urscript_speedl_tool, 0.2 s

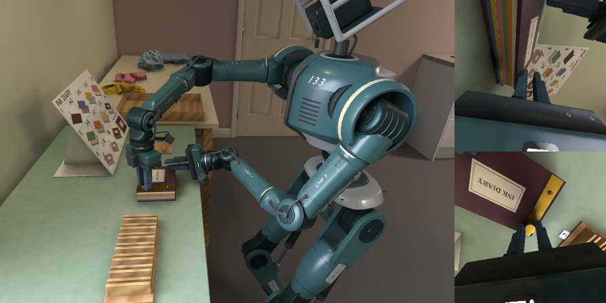R -221 549 852, -1 100 0, 74 1 -67, 22. L -166 549 979, -97 23 13, -22 -97 3, 11. Base. Camera 604, 2 45 89, 100 -5 0

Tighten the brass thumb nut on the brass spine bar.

speedl(in_tool([0.000, 0.000, 0.000, 0.00, 0.00, 0.00]), a=5) # right
rq_move(226) # right
speedl(in_tool([0.000, 0.000, 0.000, 0.00, 0.00, 0.00]), a=5) # left
rq_move(226) # left
set_base([0.000, 0.000, 0.00])
